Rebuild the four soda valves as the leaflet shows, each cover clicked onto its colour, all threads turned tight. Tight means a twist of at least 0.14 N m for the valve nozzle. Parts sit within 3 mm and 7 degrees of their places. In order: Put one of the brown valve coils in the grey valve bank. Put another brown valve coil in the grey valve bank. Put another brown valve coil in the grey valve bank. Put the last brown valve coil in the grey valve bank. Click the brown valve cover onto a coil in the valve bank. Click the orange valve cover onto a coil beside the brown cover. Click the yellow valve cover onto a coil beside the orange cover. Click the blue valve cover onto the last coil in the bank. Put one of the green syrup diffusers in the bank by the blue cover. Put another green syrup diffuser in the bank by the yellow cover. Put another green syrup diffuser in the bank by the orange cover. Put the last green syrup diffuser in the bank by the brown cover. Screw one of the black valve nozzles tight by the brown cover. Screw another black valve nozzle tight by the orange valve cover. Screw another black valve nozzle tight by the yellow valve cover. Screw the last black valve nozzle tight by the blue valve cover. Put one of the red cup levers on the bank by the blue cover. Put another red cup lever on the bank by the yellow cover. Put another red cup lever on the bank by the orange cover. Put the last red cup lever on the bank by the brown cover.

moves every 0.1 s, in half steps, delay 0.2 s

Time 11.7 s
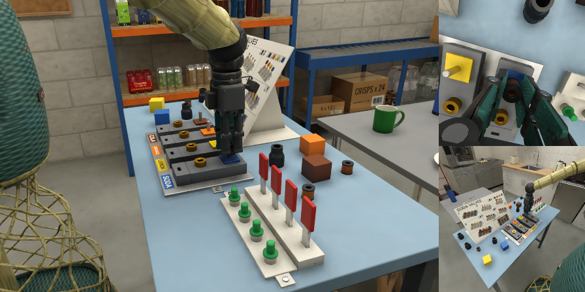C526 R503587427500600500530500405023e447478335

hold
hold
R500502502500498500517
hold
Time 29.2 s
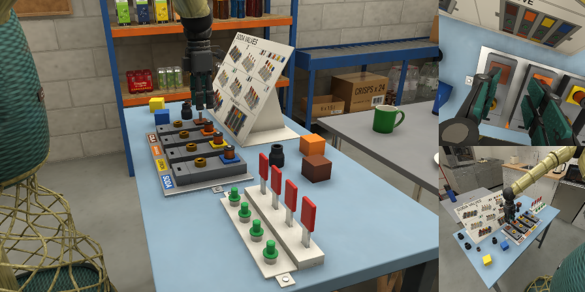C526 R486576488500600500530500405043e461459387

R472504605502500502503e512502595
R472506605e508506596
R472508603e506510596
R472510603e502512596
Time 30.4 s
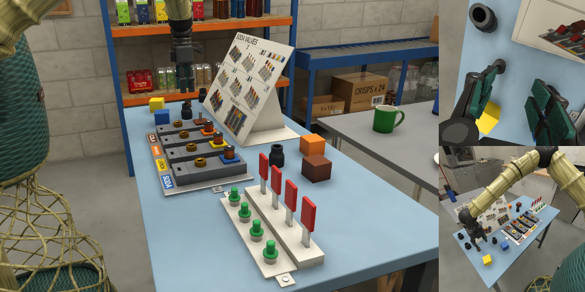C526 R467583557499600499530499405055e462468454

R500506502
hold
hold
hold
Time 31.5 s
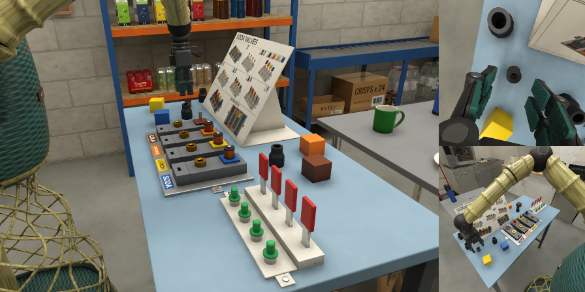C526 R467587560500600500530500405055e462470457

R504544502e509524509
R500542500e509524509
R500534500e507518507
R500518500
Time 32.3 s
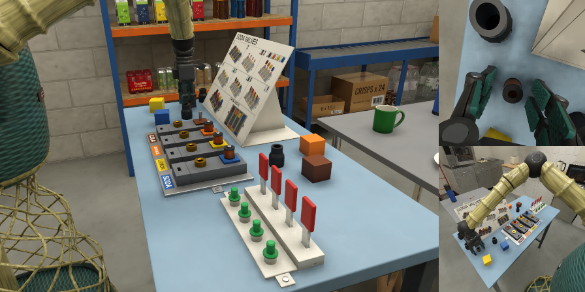C526 R469599560500600499530500405055e465477460

R500500500500500500460
hold
hold
R500500500500500500460
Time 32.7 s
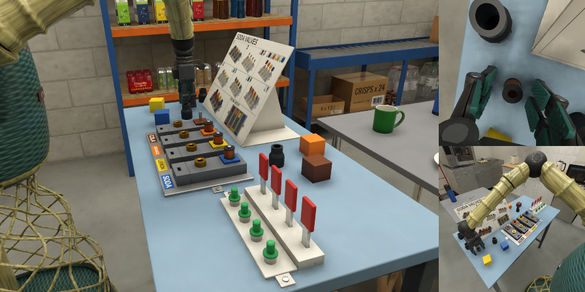C526 R469599561500600500530500405047e465476460

R500500500500500500476
hold
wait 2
R499476492
R498452478
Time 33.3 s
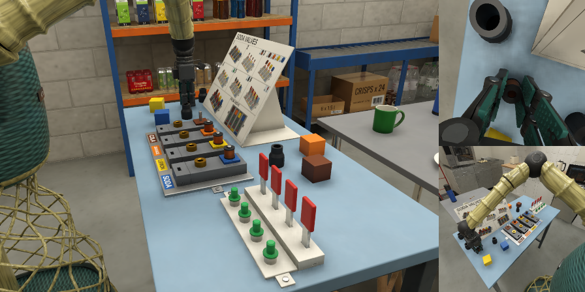C526 R469599561500600500530500405023e465476460

R498440450e495454442
R498442422e497450420
R500448406e498452408
R502454400498500500500e496456404
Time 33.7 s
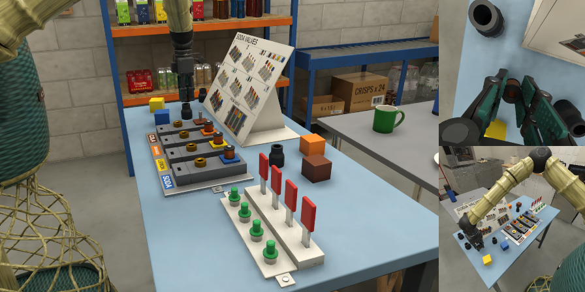C526 R468589553500600500530500405023e464467448

R504460397e496462402
R506466397e494468398
R511470395e491474396
R515476392e491480396
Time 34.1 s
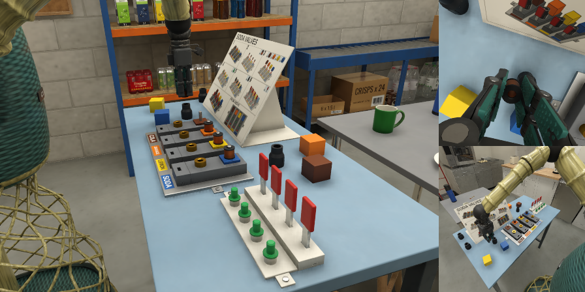C526 R469580534500600500530500405023e463460432

R523480394e491488396
R530488397e492496398
R538498405e495506410
R545506418e498512424
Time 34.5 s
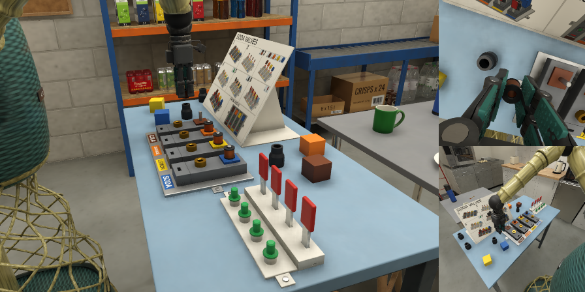C526 R473575508500600501530501405023e461455403

R543512442e502516450
R535514467
R519508488
R506502500
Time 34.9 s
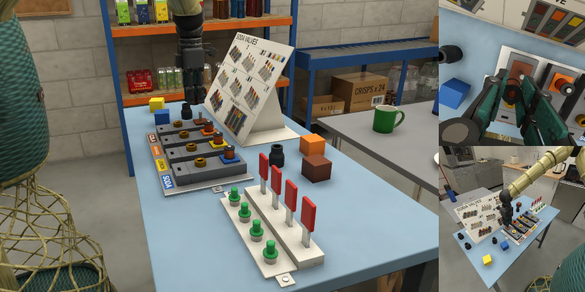C526 R481576493499600500530501405023e461458392

hold
hold
R500510500
R502518500
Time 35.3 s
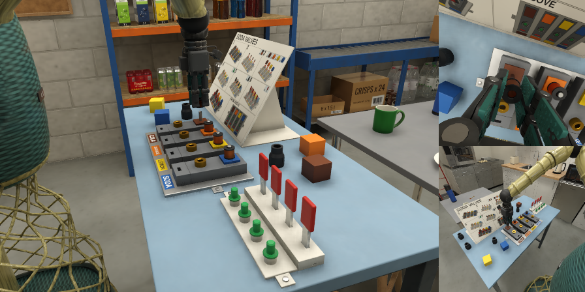C526 R484577492500600500530500405023e462458391

R502522502
R500520500
R498524500e510512505
R500530500e513516507
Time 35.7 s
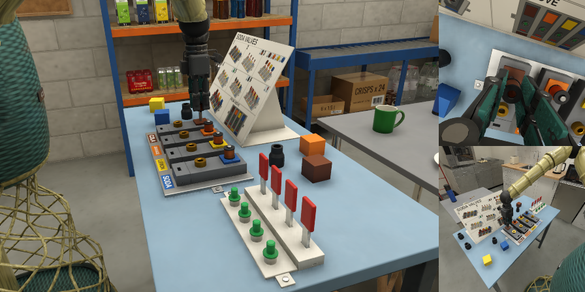C526 R484580492500600500530500405023e463460392

R500532500e511514509
R498528502e511512509
R498516502
hold
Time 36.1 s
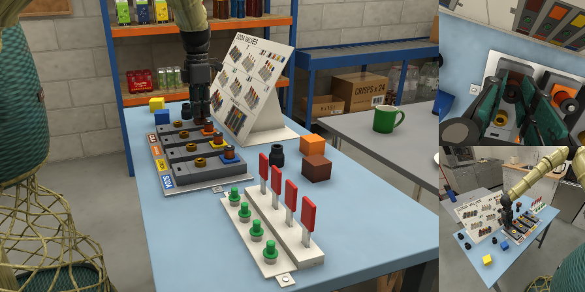C526 R484587492500600500530500405023e466463394

R500504500
hold
R500504500500500500517
hold
hold
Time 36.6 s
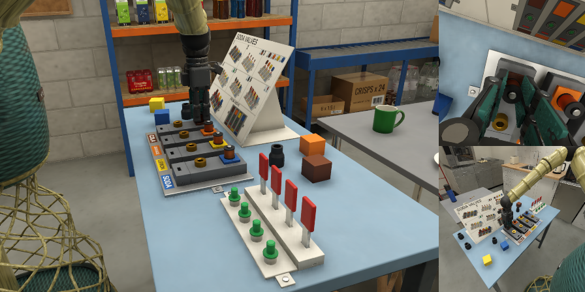C526 R484588492500600500530500405023e466463395

hold
hold
hold
hold
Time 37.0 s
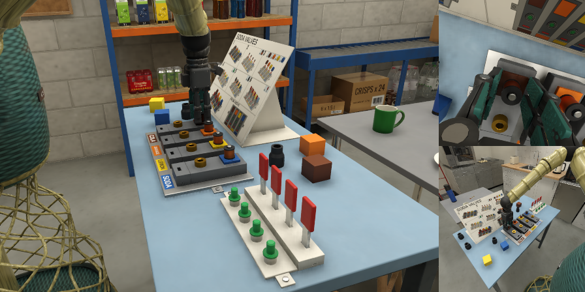C526 R484589492500600500530500405040e466463395

R500476500
R502452496500500500503
R516444477e480484457
R536450451500498500508e481496435
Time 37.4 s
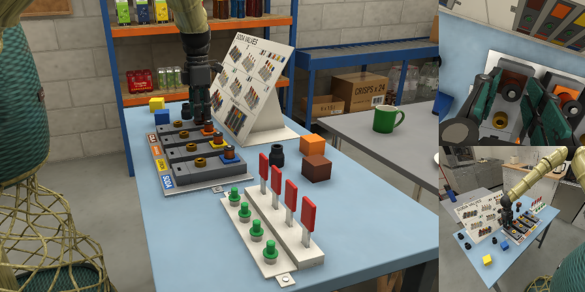C526 R484584491500600500530500405040e464461393

R552466429e484506425
R560482421500498500505e488516425
R564490419e488520429
R564494419498498500505e488522433
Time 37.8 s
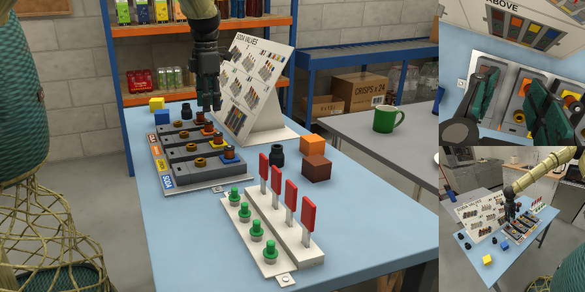C526 R493576480500600500531500405052e461461382

R564496419e489522439
R566500418500500498506e489524443
R566502420500498498500e490526447
R566502422500498500505e492526454
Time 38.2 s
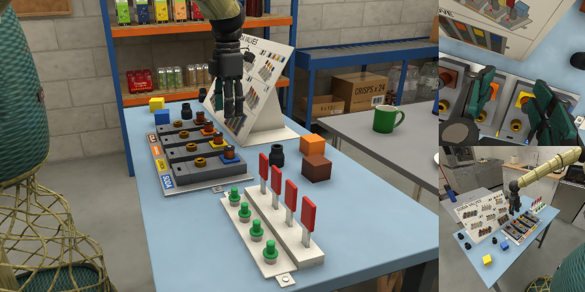C526 R509575459500600500532500405066e458467363

R568504422498498500500e495526460
R568506422498498498503e497528464
R568508424e498526470
R570510426e502528476
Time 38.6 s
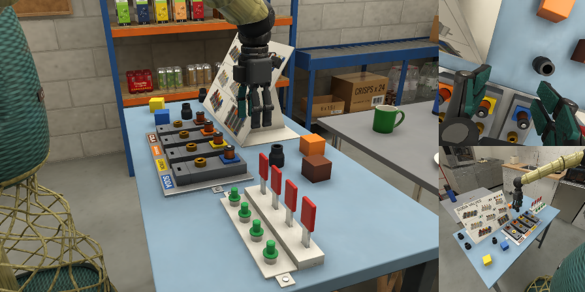C526 R524576442500600500534500406075e457474353

R574514430500498500500e507530483
R577516433e511530491
R575522442e516530501
R573524456498498498500e521528510
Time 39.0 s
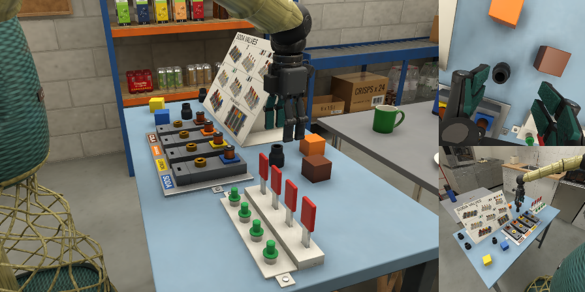C526 R540579426499600501535501406074e458480349

R556522477e521524516
R540518495
R520510502
hold
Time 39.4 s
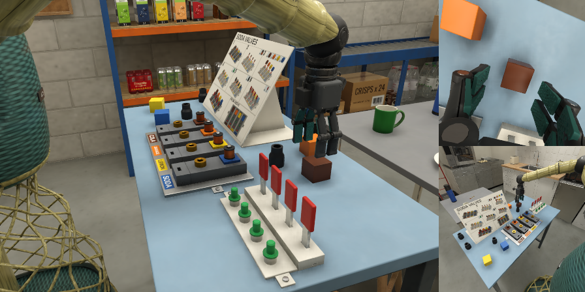C526 R553584419499600500536500407074e463486352

hold
hold
hold
hold
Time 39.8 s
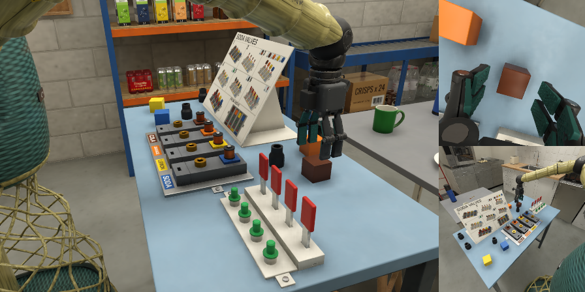C526 R554585419500600500536500407074e463486353

R498498502
R498498504
hold
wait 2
R498514496
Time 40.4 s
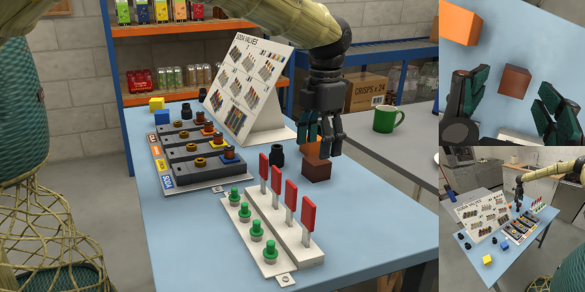C526 R554585420500600500536500407074e463486353

R497530492
R500542494500502500500
R500544500
R498540502e508520499
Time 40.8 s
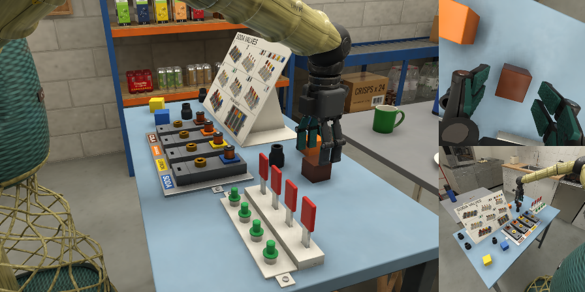C526 R554589419500600500536500407074e464487353

R498530502
R500516500
hold
hold
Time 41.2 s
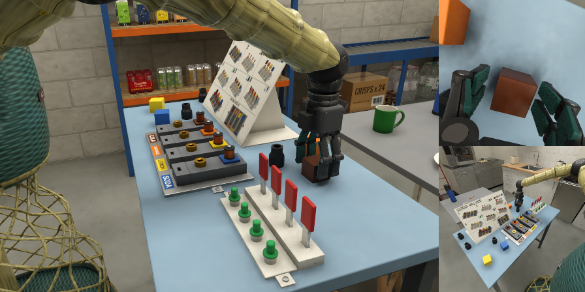C526 R554597419500600500535500406074e466491353

R498498502500500500460
R498498500500500500460
R500500500500500500460
R500498502500500500460
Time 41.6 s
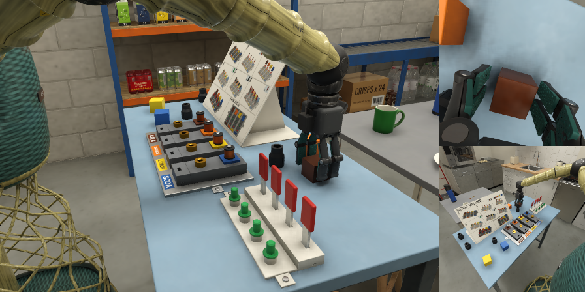C526 R553597419500600500535500406051e466491353

R498498502500500500490
R500500502500500500490
R500500500500500500490
hold
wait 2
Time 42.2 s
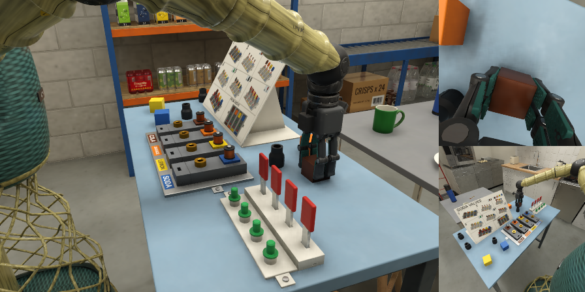C526 R554597419500600500535500406047e466491353

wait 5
R490478499
R478454502
R457438514e472466478
R440434529e468462479
R432442546500502500500e473458490
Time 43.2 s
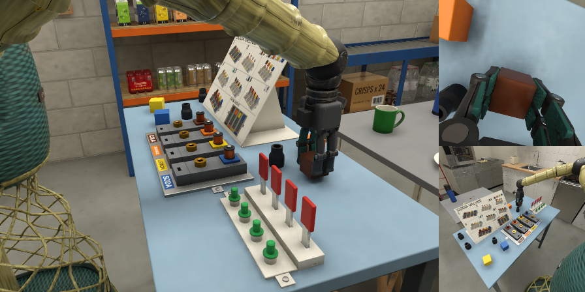C526 R550591419500600500535500406047e462486350

R427450560e480460502
R427460568e485462509
R428466572e491466517
R430472574500502502500e496468524
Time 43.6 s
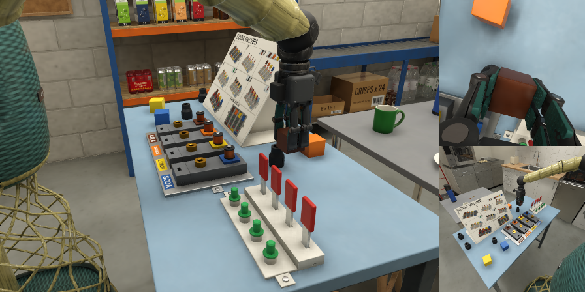C526 R537580427501600500534500406047e458479349

R432478578e498468530
R432482580e503470536
R432484582500502500500e503468540
R432486582e504468546
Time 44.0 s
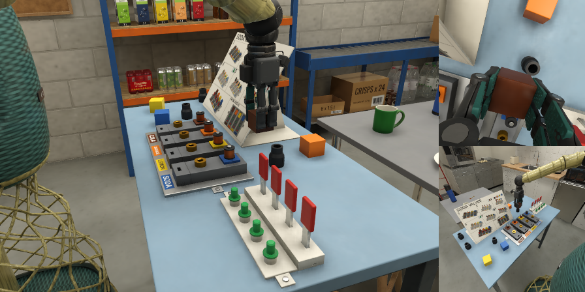C526 R520574445500600500533500406047e456470356

R432490582500502502500e506472550
R434492582e508474553
R437496583e509474557
R437500583502502500500e509476563
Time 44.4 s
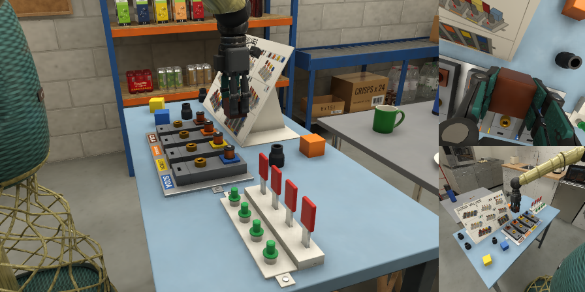C526 R505571463500600499532499405047e457463367

R437504583e509480565
R440508581e512484569
R446514575e512488567
R462520555e512496553
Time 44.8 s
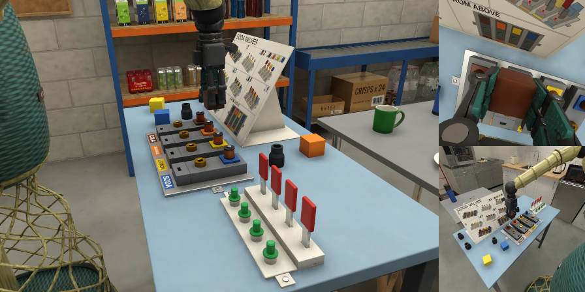C526 R493571479501600500531499405047e458459378

R477522532500502502500e511504535
R489514513
hold
hold
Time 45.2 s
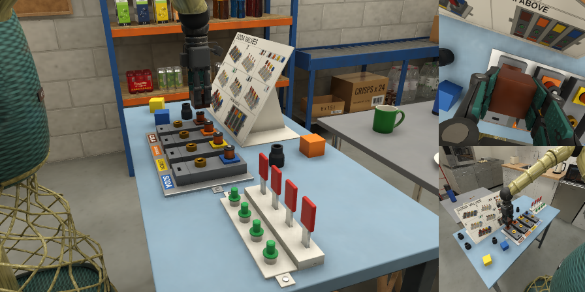C526 R484575492500600499530499405047e461458391

hold
hold
R500514500
R500528500
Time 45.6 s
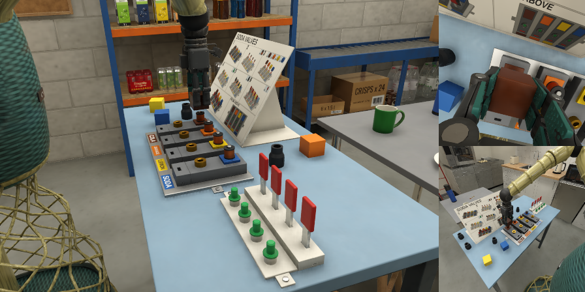C526 R484575492500600500530500405047e461458391

R500538502
R500540500e515518511
R498534500
R500526500
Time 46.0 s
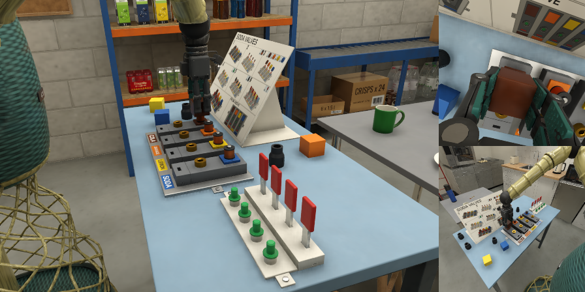C526 R484582492500600499530500405047e462459393

R500524500
R498526502
R498526502
R498532502e513516507
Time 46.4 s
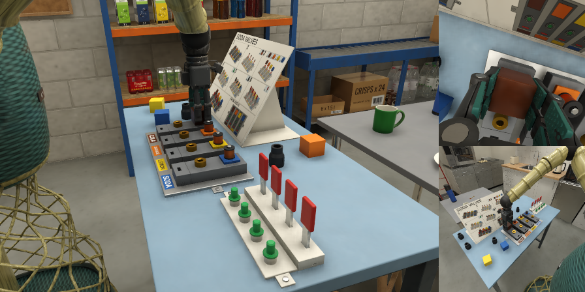C526 R484588492500600500530500405047e465462395

R498534502e512518505
Re511514507
hold
hold
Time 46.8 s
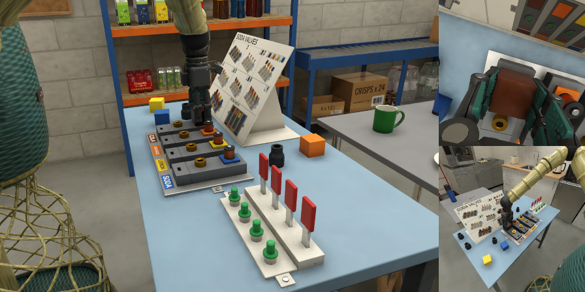C526 R484588492501600499530499405047e465463396

R498516502
R498500502
R498496502
hold
R498496502
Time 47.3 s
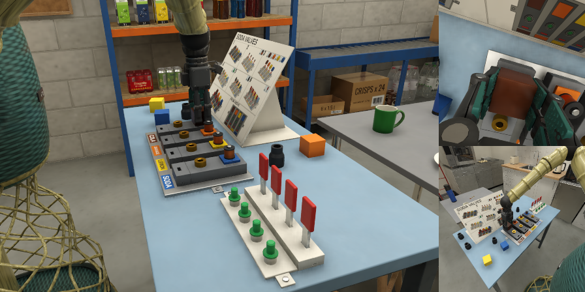C526 R484588492501600499530499405047e465462395

hold
R498496502502500502515
hold
hold
hold
